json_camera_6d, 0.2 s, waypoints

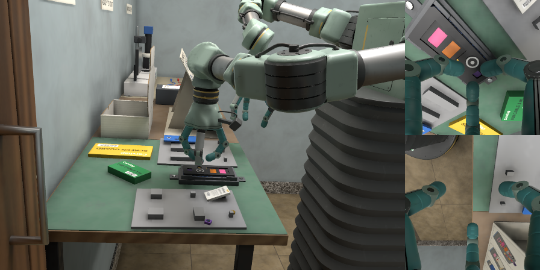R 139 -44 1086, -7 95 29, -90 -19 39, 76, tips 0 -46 146, 40 23 147, -39 23 147. L -4 63 883, -7 95 30, -14 29 -95, 24, tips 0 20 132, 17 -10 133, -18 -10 133. Base. Camera 1235, 7 -95 -29
{"right": {"position": [0.139, -0.044, 1.086], "rotation": [-0.428, 0.237, -0.872, -0.901, -0.189, 0.390], "gripper": 0.076, "thumb": [0.000, -0.046, 0.146], "index": [0.040, 0.023, 0.147], "middle": [-0.039, 0.023, 0.147]}, "left": {"position": [-0.004, 0.063, 0.883], "rotation": [0.988, 0.108, -0.112, -0.138, 0.285, -0.948], "gripper": 0.024, "thumb": [0.000, 0.020, 0.132], "index": [0.017, -0.010, 0.133], "middle": [-0.018, -0.010, 0.133]}, "base": [0.000, 0.000, 0.000]}

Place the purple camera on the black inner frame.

{"right": {"position": [0.139, -0.044, 1.086], "rotation": [-0.428, 0.238, -0.872, -0.901, -0.190, 0.390], "gripper": 0.076, "thumb": [0.000, -0.046, 0.147], "index": [0.040, 0.023, 0.147], "middle": [-0.040, 0.023, 0.146]}, "left": {"position": [-0.003, 0.070, 0.868], "rotation": [0.972, 0.131, -0.194, -0.224, 0.274, -0.935], "gripper": 0.011, "thumb": [0.000, 0.013, 0.129], "index": [0.008, -0.005, 0.127], "middle": [-0.008, -0.005, 0.127]}, "base": [0.000, 0.000, 0.000]}
